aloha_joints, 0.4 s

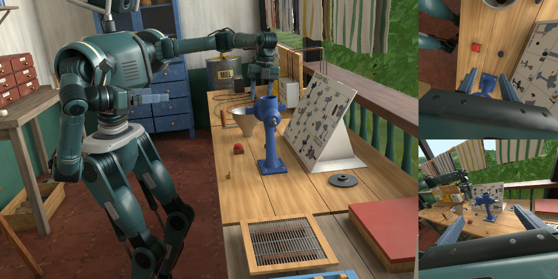R joints 4 31 45 122 -74 89 -36, 380 -324 356, 60 79 -14, 80 -60 1, 110. L joints 90 34 -89 77 -80 95 159, 519 182 219, -16 -8 -98, 89 42 -18, 50. Torso joints 439. Base. Camera 924 -1175 560, -40 86 -33, 92 39 -11
[1.577, 0.596, -1.549, 1.337, -1.402, 1.659, 2.768, 0.45, 0.074, 0.535, 0.781, 2.125, -1.292, 1.553, -0.631, 1.00, 0.439, 0.000, 0.000, 0.000]

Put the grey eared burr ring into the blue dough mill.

[1.575, 0.689, -1.572, 1.416, -1.463, 1.662, 2.612, 0.85, 0.074, 0.535, 0.780, 2.125, -1.292, 1.553, -0.631, 1.00, 0.439, 0.000, 0.000, 0.000]
